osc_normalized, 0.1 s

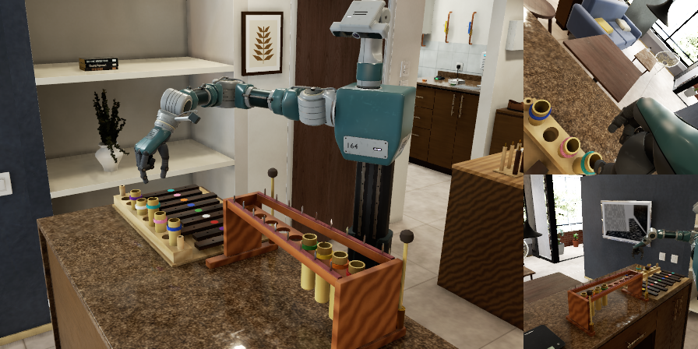R 468 -486 198, 0 0 -100, 97 -24 0, 27, tips 15 17 124, 15 76 126, 6 43 74, -9 40 66, -22 39 60. Base. Camera 1519 431 663, -83 -45 -32, -48 88 1

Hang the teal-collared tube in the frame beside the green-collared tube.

[-0.015, -0.033, -0.077, -0.004, -0.003, -0.003, 0.44, 0.000, 0.000, 0.000, 0.000, 0.000, 0.000, 0.000, 0.000, 0.000, 0.000, 0.000, 0.000, 0.000, 0.000, 0.000, 0.000, 0.000, 0.000]
